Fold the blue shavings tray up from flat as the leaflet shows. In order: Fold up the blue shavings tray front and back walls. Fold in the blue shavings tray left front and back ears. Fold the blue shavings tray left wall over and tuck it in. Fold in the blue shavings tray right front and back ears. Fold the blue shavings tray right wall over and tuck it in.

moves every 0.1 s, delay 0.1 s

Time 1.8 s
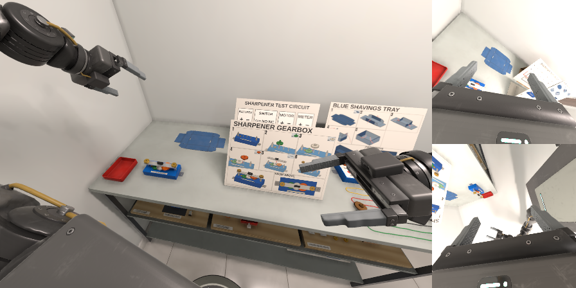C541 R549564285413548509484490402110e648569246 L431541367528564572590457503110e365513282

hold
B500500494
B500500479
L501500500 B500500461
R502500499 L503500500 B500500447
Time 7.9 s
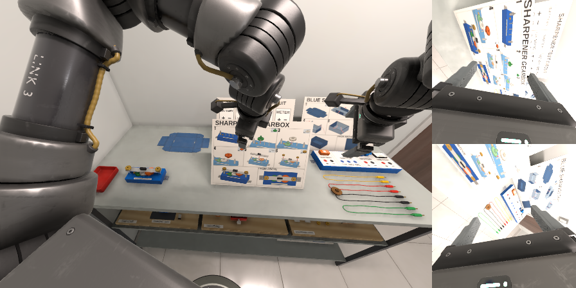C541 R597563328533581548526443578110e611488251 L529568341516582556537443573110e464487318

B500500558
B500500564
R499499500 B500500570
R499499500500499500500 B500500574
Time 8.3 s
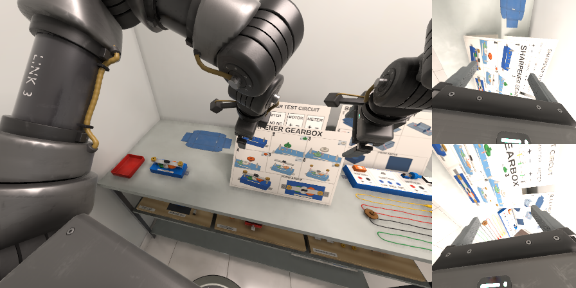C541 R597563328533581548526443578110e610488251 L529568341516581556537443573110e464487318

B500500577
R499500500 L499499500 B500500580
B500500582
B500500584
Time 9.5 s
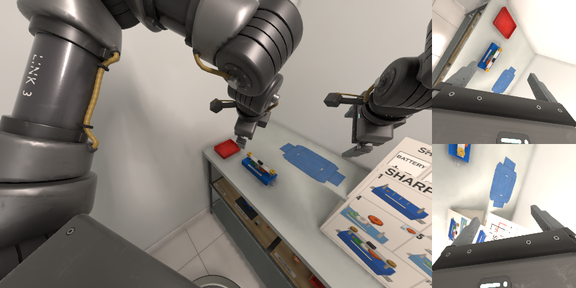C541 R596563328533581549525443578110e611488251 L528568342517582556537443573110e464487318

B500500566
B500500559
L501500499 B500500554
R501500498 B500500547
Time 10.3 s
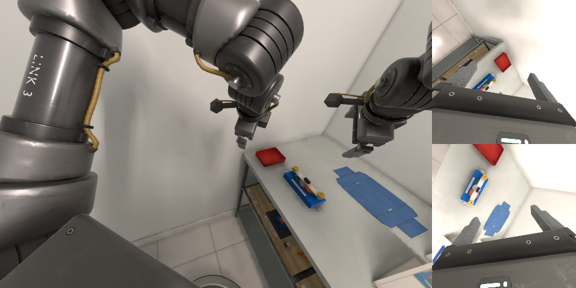C541 R597563328533581549525443578110e611488251 L529568341517582556537443573110e465487318

R502500499500501500500 L502500500 B500500508
B504500502
B516500500
B532500500
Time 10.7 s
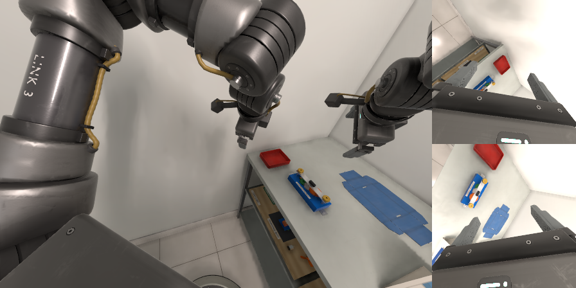C541 R597562328534581549526443578110e612488252 L529567342517581556537442573110e465487320

B545500500
L502504507 B553500500
B558500500
B556500500
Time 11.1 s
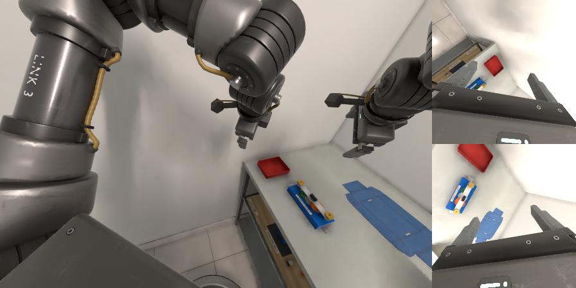C541 R597563328533581548526443578110e611487250 L529568341516582555537443573110e464487318

B548500500
B537500500
B522500500
B507500498
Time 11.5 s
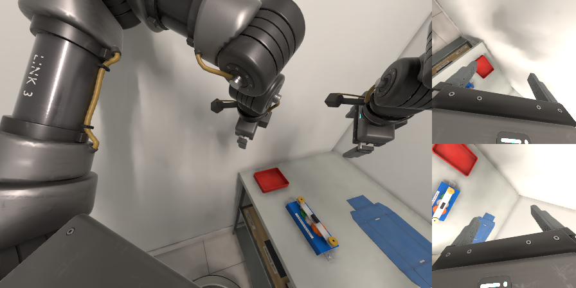C541 R597564328533581548526443578110e610487249 L529568341516582555537443573110e464487317

B500500488
B499500473
R501499497 L502499498 B500500458
B500500446
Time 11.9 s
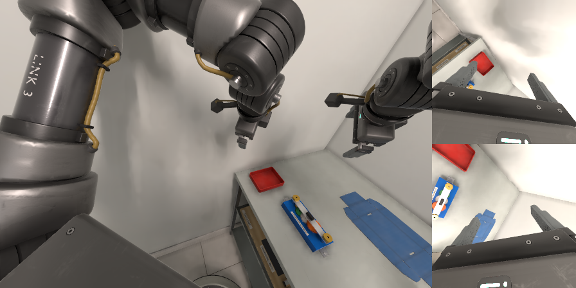C541 R597562328534581548525443578110e612488252 L529567342517581556537442573110e466487319

R504502501 L504502502 B500500436
R502500499 B500500430
L500498497 B500500426
B500500425
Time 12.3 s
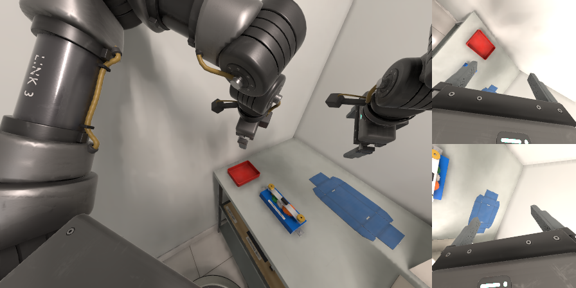C541 R597563328533581548526443578110e611488250 L529568341516582556537443573110e465487318

R500499499 B500500430
B500500438
B500500447
L498500500 B500500461
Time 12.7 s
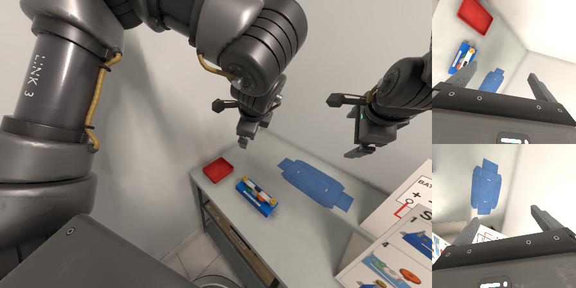C541 R597563328533581548526443578110e611488250 L529568341516582556537443573110e465487318

R498499500 B500500475
R497500501 L497500500 B500500489
R497500503 L497500501
hold
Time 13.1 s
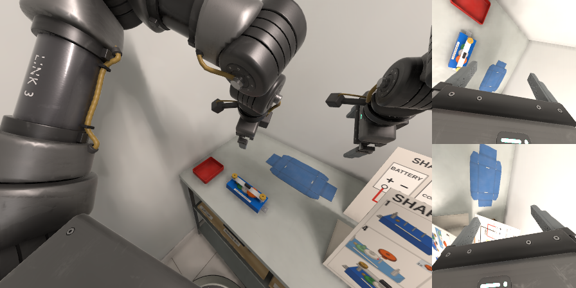C541 R597563328533581548526443578110e611488251 L529568341516581556537443573110e465487319

hold
hold
hold
hold
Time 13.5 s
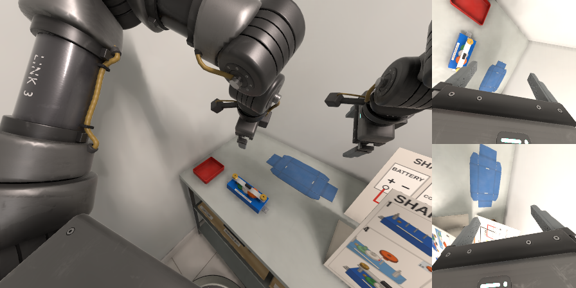C541 R597563328533581548526443578110e611488251 L529568341516581556537443573110e464487319

hold
hold
R503510501501502501500 L509509503497502499500e502501501
R507521502501504501500 L520519507493505498500e505509507
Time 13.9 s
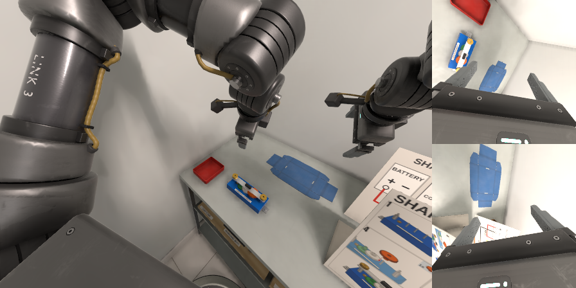C541 R597564328534581548526443577110e612488251 L530569342517582554537443573110e465487319

R512534505502507502500 L533530513490507496500e507523520
R515542509503509502478 L542536517489509494478e509535529
R517547510504511503500 L547539521489509492500e511542532
R517547509504511502460 L548538522491509491460e512543529
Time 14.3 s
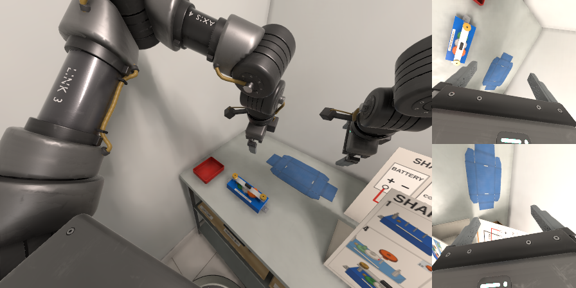C541 R602579331537580547537441572102e614496259 L545582348528587540542451577099e469499327

R517546508504511502464 L548537521493509490467e514544525
R515545507504510501460 L547536519496508489460e515544521
R514546507504509501471 L545539519499507489500e517545518
R513547506503507500464 L543541519501507490467e518545514
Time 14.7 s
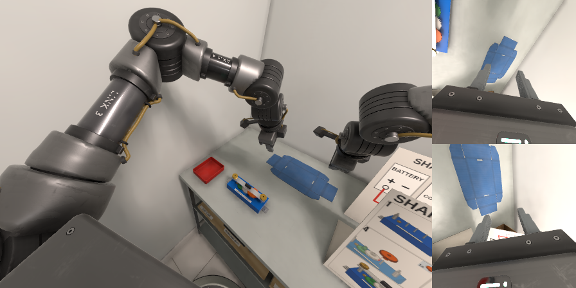C541 R609597334542579546548438563045e616509268 L563597356543585530544451575044e476516336

R512548506503506500500 L541544519502506491500e519547511
R510548505503505500470e505540517 L538546518503505491470e520549509
R509548504503505500500 L535549516505505491500e519551506
R509547503503504500500e508545513 L531550515506505492500e519550502
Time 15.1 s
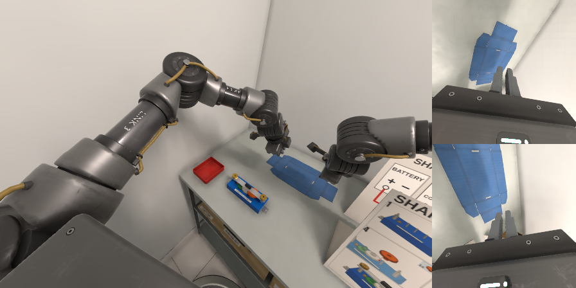C541 R613617336545577545553436556000e617524275 L578615363554579530544443570000e484535339

R507540503502503500500e509544509 L526544512505504494500
R505531502502502500500 L519534510504502495500
R503518501 L511520505
R501507500 L504508501
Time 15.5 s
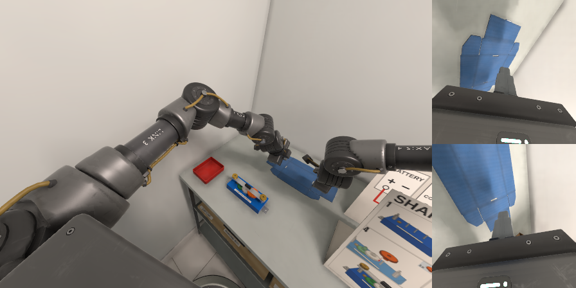C541 R615630337547576546554435553000e620537278 L586629367560573531542437565000e489549339

L500500500501500499500
R499499499
hold
R500508500499500501500 L500508500499501501500
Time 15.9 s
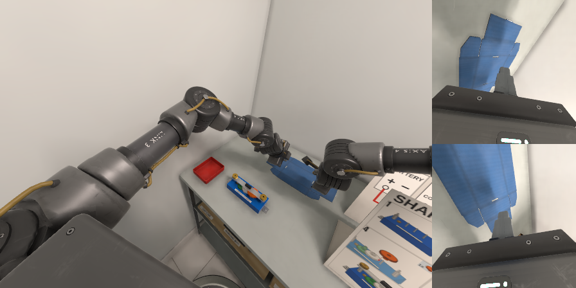C541 R616630337547576546554434553000e620537278 L587630367561573532542436565000e489549339

R498522501497500503500e504523502 L499522501497502503500
R498532501496500503500e506532501 L499532501496502504500
R500533501 L499533501
R501526501 L500527500
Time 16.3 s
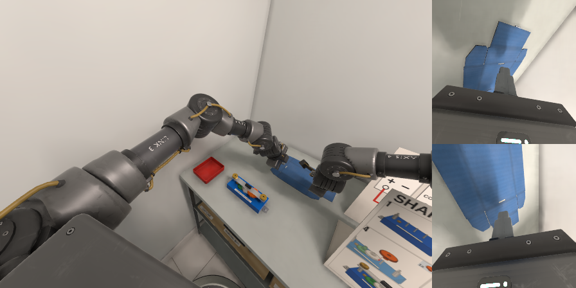C541 R615640338544579543556438555000e622547278 L586640367559576528546441566000e492556338

R499518500 L499518499
R498510499 L499509500
hold
R496504499498500502500 L496503499499499502500
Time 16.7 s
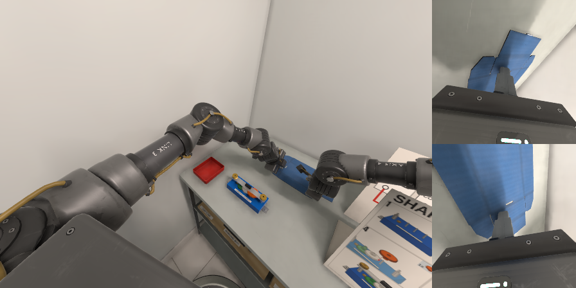C541 R615645338545578543556438555000e622551279 L587644368559576528545440566000e493560338

R491505500495498505500 L489503498496499504500
R483504500493496508500 L479504497493499507500
R476505500490495510500 L471504496490499509500
R472505500488495511500 L467504495489498511500e492485505
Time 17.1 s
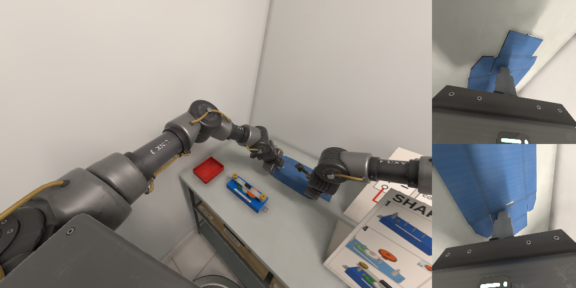C541 R610645338537585539558447562000e622550279 L580644367553582523548449571000e490557339

R471505500487494512500 L466505495488498511500
R471505500488494511500 L467505495488499511500
R472505501487494511500 L466505494487499511500
R471505501487494511500e486500510 L465504494487498511500
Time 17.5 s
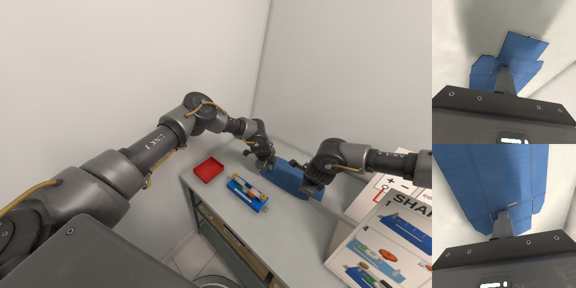C541 R599645338521594526559466573000e619549281 L567645364541591511553467578000e486552341

R471506501487494510500 L466505494487498510500
R471506501487494510500 L466505495487498510500
R471506501486494510500 L466505495487499510500
R474506501487495509500 L470505495488499509500
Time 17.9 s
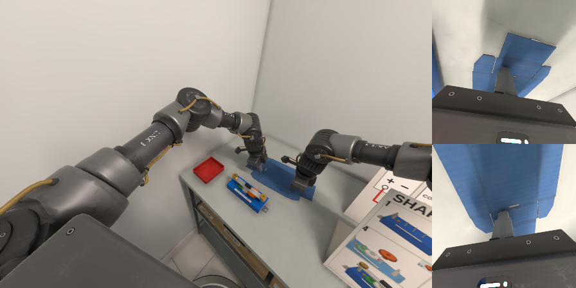C541 R589646338508599510556487582000e612549286 L555645362529596496554487583000e482551343

R478506501490496507500 L474505496490499508500
R483506501493497505500 L482505498493499506500
L490505499
hold
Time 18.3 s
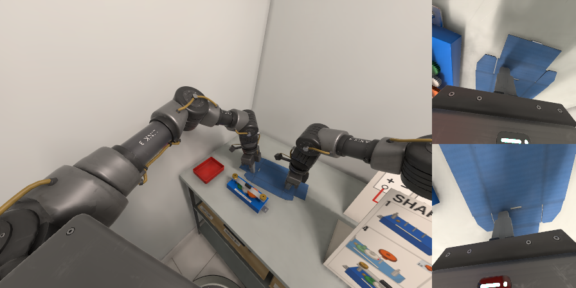C541 R583646339501600500553500585000e606551289 L548645361523596487553499585000e482550343

L498505500499500501500
hold
hold
R498498501500500500520 L498498500500500501520
R498492502500500501532 L498492500500499501532
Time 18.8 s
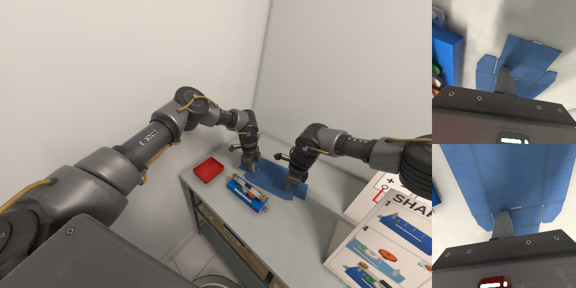C541 R582646338500600500553500585000e606551289 L548645360522597487553500585000e481550343

R500489507501501503500 L501489497500495502500
R501489510503501505540 L505490491501490503530
R501491512504501506533 L508492487502488504500e508491496
R502493513503501506531 L508494487502487505514e510491495
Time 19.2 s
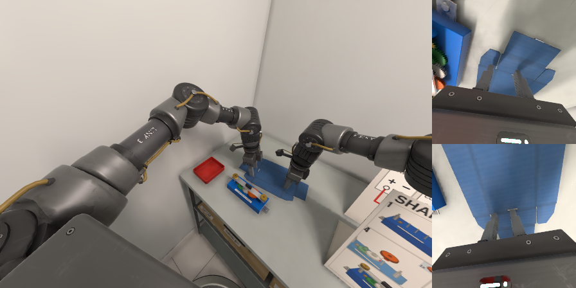C541 R582642342495600503554500584041e608549287 L549642358520597490544500590045e482547342

R501495514503501506500 L508495489501487505500
R499497515503501506515 L506497489501487504512
R499497514504501506500 L505497489501487504500
R499497515504501506512 L505498488502487505513
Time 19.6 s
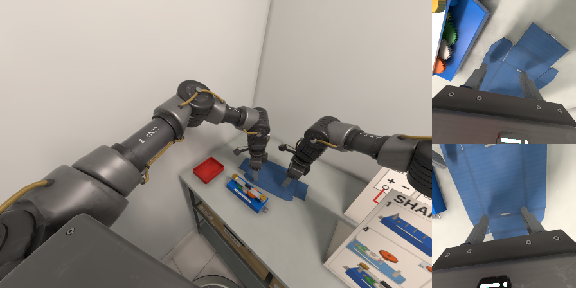C541 R582640347487599507555502584071e609550287 L551640353516599495527501596070e486545340

R500497514504501506500 L507499488502487505500
R501499514503501506513 L507500488502487504512
R501500514503501506500 L506501488501487504500
R499500514504501506500 L506501488501487504500
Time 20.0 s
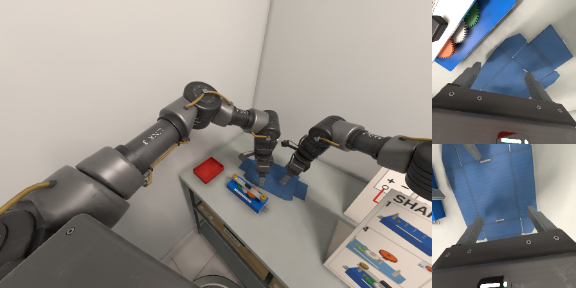C541 R583640353479597511556503583096e609552287 L554640348510600499509500600095e491546337

R499500514504501506500 L506502488501488505503
R500501514504501506505 L506503488502488505505
R501502514504501506500 L507503487502487505500
R500504513503501506500 L506504489502488504500
